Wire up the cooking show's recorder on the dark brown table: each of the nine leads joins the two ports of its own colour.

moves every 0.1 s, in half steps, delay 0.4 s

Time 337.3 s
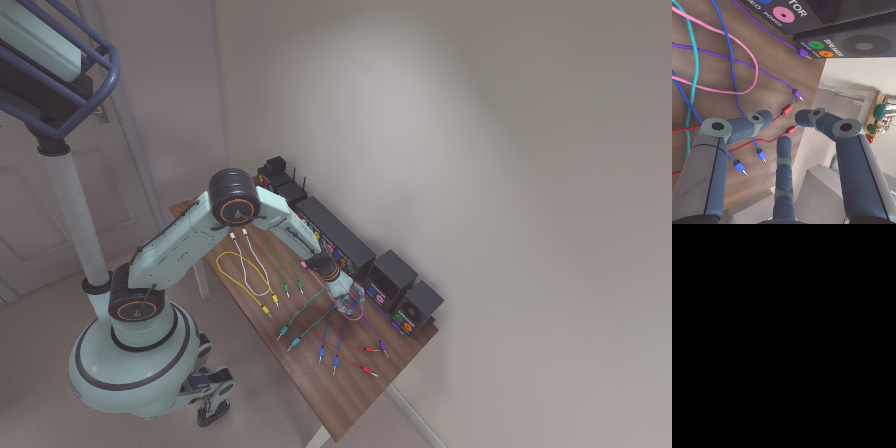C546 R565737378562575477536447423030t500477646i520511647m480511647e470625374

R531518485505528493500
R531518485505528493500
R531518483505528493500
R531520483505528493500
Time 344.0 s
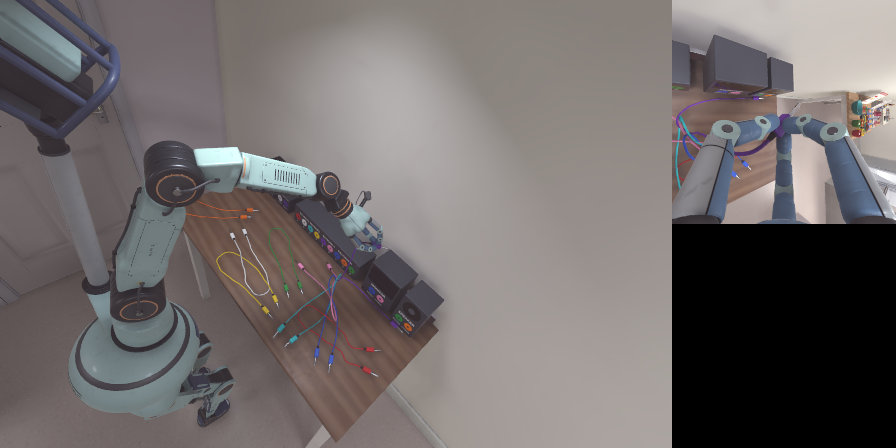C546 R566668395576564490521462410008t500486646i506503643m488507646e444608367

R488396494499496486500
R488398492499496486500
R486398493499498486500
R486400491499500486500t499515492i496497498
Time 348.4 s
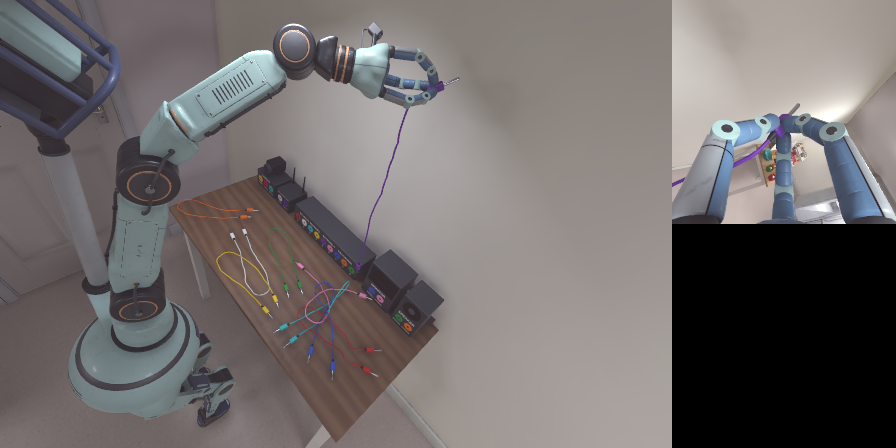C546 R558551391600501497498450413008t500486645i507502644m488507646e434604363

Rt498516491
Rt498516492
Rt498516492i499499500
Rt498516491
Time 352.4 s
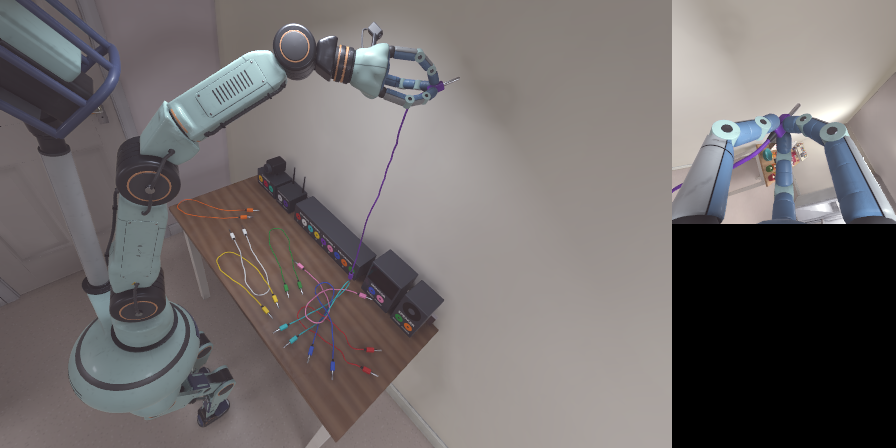C546 R558551391600501497498450413008t500486645i507503644m488507646e434604363

Rt498515492
Rt498515492
Rt498515492
Rt498515492
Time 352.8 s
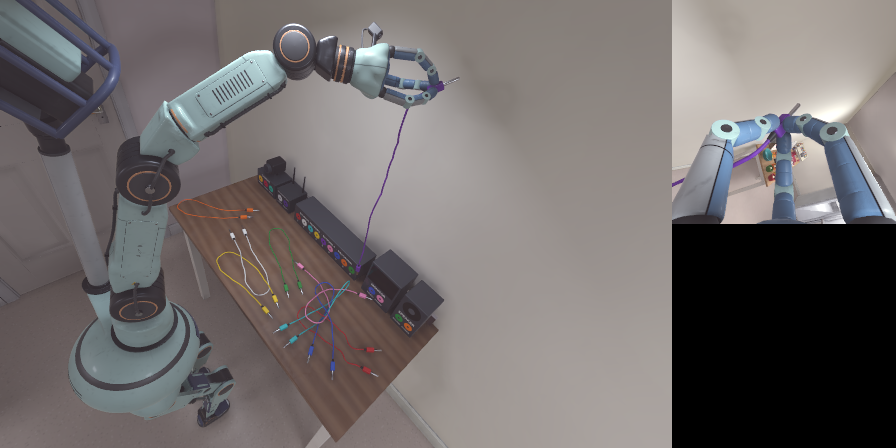C546 R558551391600501497498450413008t500486645i507503644m488507646e434604363

Rt498515492
Rt498515492
Rt498515492
Rt498515492
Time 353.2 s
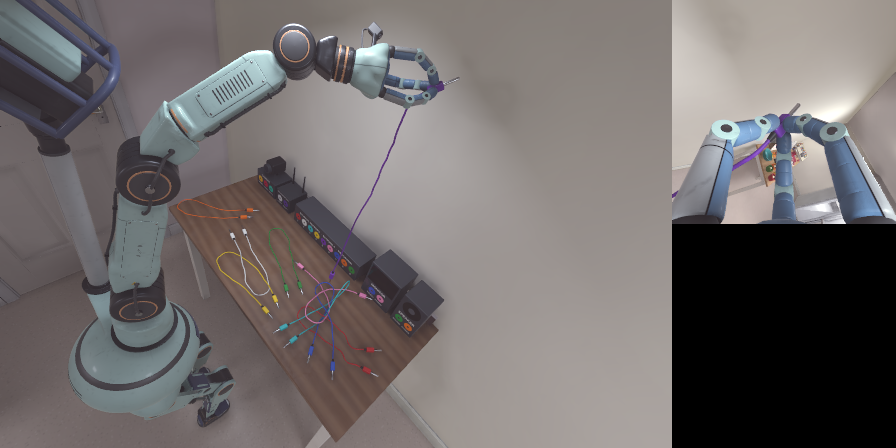C546 R558551391600501497498450413008t500486645i507503644m488507646e434604363

Rt498515492
Rt498515492
Rt498515492
Rt498515492
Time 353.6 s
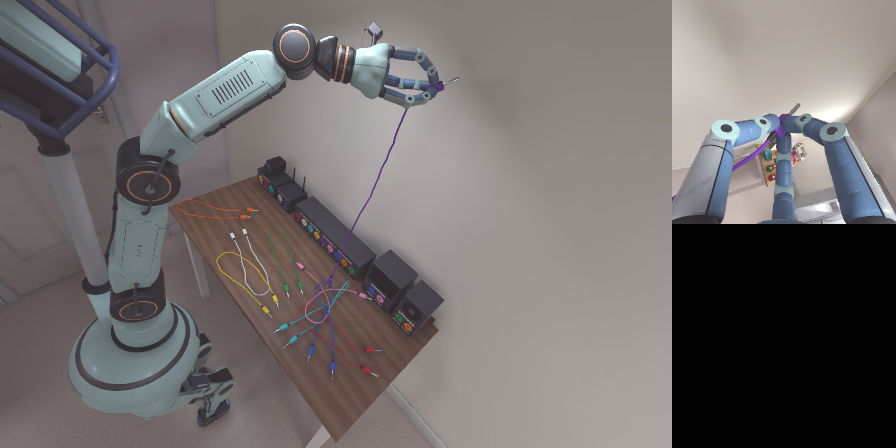C546 R558551391600501497498450413008t500486645i507503644m488507646e434604363

Rt498515492
Rt498515492
Rt498515492
Rt498515492
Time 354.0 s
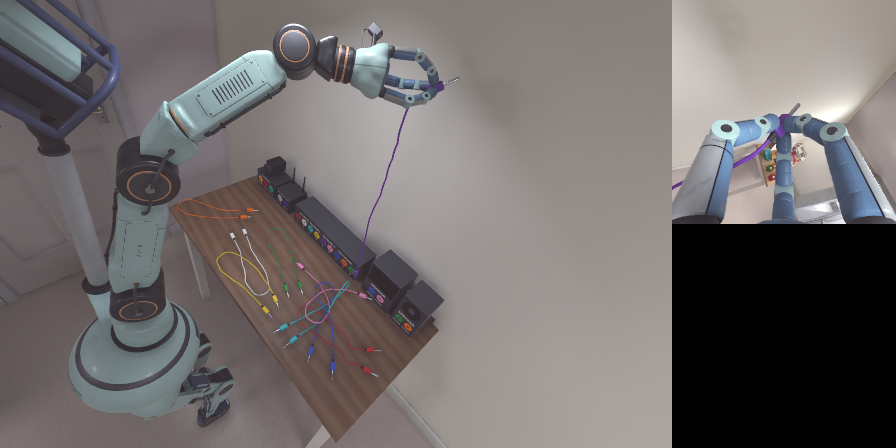C546 R558551391600501497498450413008t500486645i507503644m488507646e434604363

Rt498515492
Rt498515492
Rt498515492
Rt498515492
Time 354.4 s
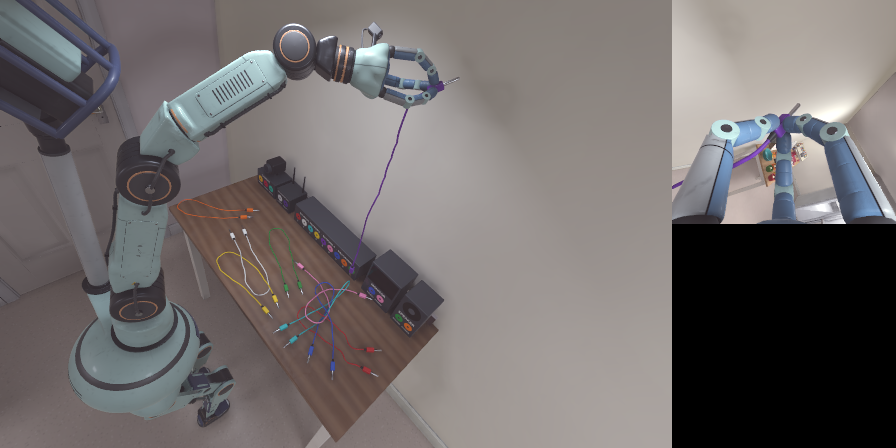C546 R558551391600501497498450413008t500486645i507503644m488507646e434604363

Rt498515492
Rt498515492
Rt498515492
Rt498515492
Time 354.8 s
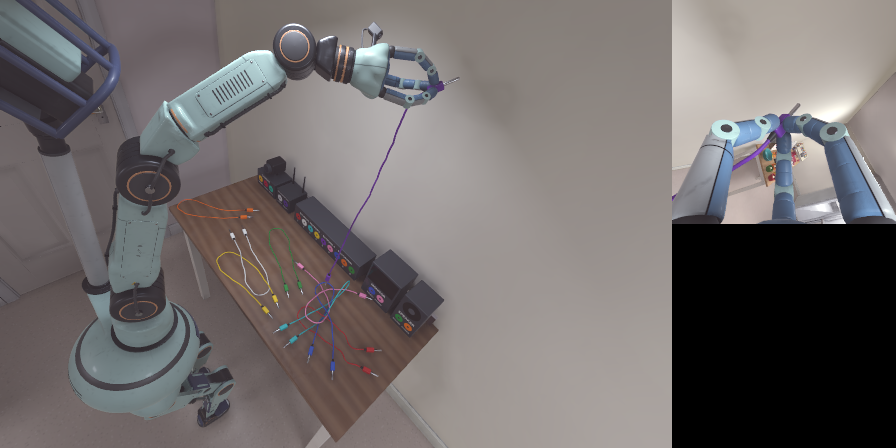C546 R558551391600501497498450413008t500486645i507503644m488507646e434604363

Rt498515492
Rt498515492
Rt498515492
Rt498515492
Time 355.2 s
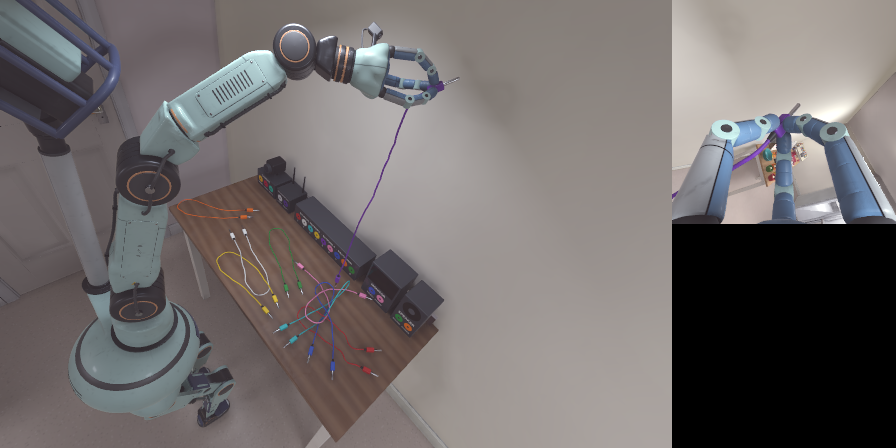C546 R558551391600501497498450413008t500486645i507503644m488507646e434604363

Rt498515492
Rt498515492
Rt498515492
Rt498515492
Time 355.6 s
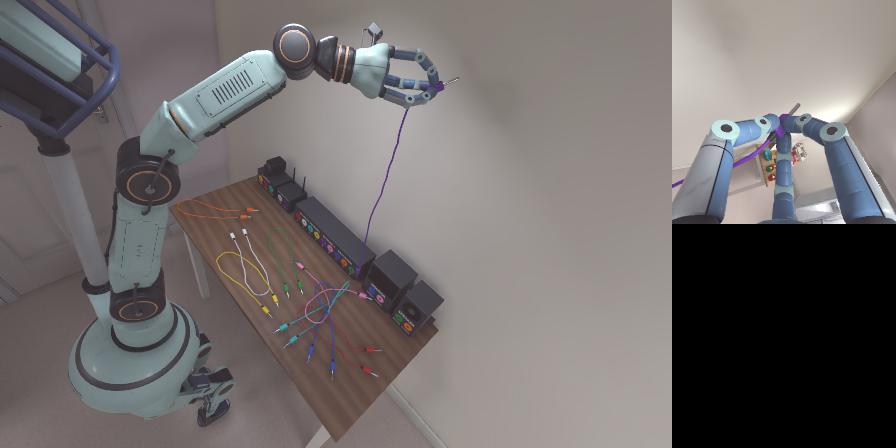C546 R558551391600501497498450413008t500486645i507503644m488507646e434604363

Rt498515492
Rt498515492i499499499
Rt498515492
Rt498515492
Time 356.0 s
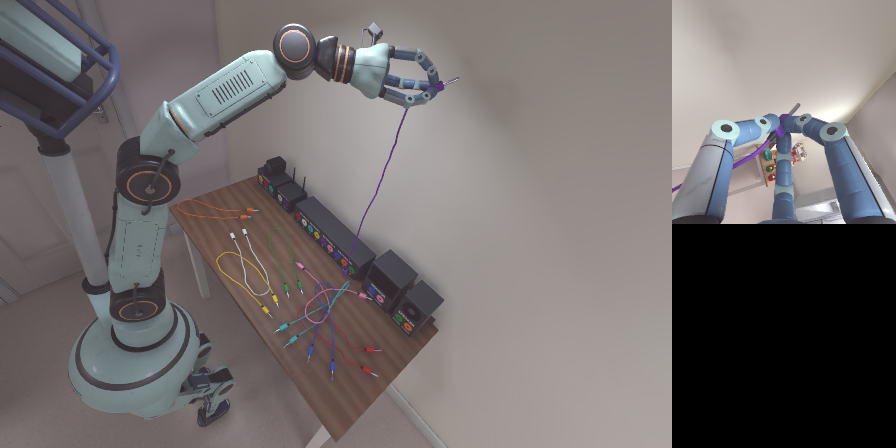C546 R558551391600501497498450413008t500486645i507503644m488507646e434604363

Rt498515492
Rt498515493
Rt498515493
Rt498515492
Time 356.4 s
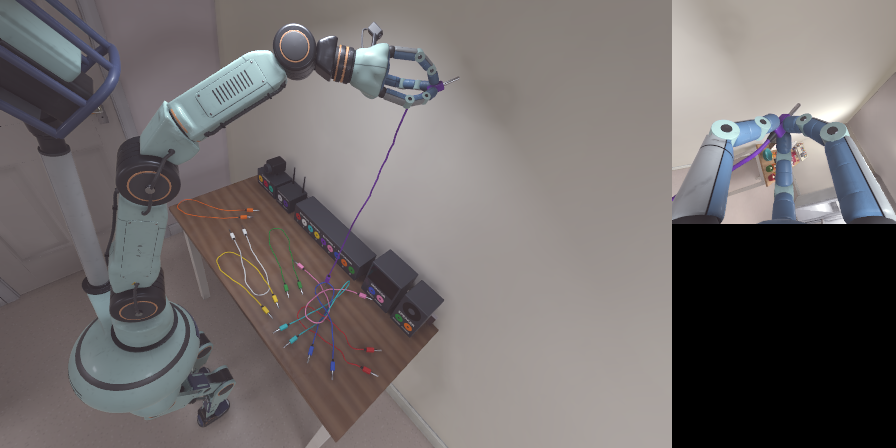C546 R558551391600501497498450413008t500486645i507503644m488507646e434604363

Rt498515492m517482486
Rt498515492
Rt498515492
Rt498515492m516482486
